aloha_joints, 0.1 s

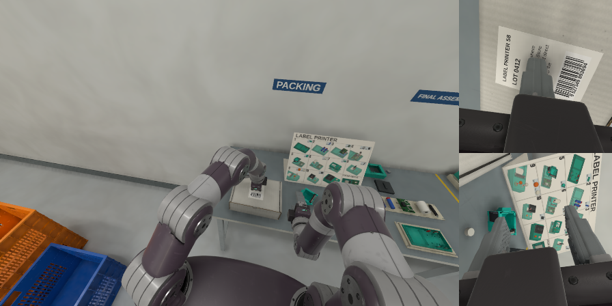R joints 2 4 82 101 1 -77 -90, 443 -204 190, 94 -4 -34, 34 -1 94, 66. L joints -25 48 29 66 -1 22 -66, 543 -35 102, 24 -10 -96, -97 2 -25, 0. Torso joints 782. Base. Camera 22 14 861, 69 14 -71, 19 -98 0
[-0.437, 0.839, 0.505, 1.152, -0.022, 0.377, -1.148, 0.00, 0.033, 0.063, 1.437, 1.765, 0.010, -1.347, -1.576, 0.70, 0.782, 0.000, 0.000, 0.000]

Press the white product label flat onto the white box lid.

[-0.458, 0.743, 0.560, 1.252, -0.044, 0.316, -1.108, 0.00, 0.033, 0.060, 1.439, 1.770, 0.010, -1.352, -1.576, 0.70, 0.782, 0.000, 0.000, 0.000]
